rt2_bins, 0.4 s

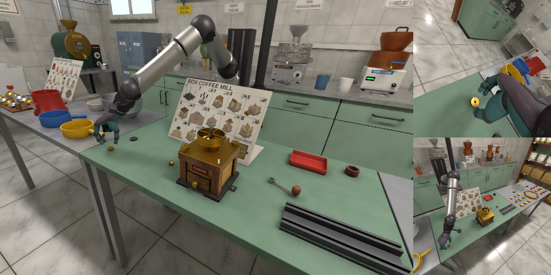R 678 -217 47, 0 0 -100, 49 -87 0, 36, tips 15 21 125, 24 73 125, 6 73 125, -10 40 66, -21 39 59. Base. Camera 1068 461 419, -78 -44 -45, -51 86 4

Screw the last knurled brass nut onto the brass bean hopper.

0 127 127 109 128 128 128 159 128 128 128 128 128 128 128 128 128 128 128 128 128 128 128 128 128 128
